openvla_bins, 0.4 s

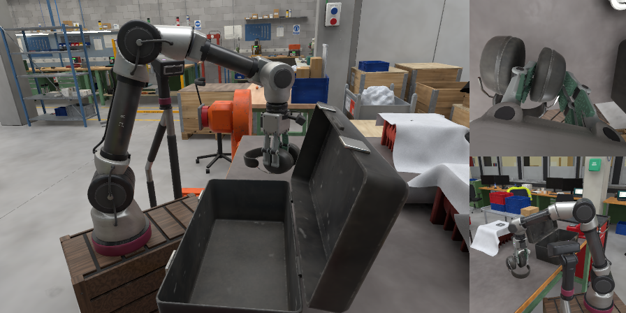R 130 2 943, 3 93 37, -58 32 -75, 51. Camera 1453, -3 -93 -37

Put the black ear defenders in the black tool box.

87 94 75 129 164 142 93
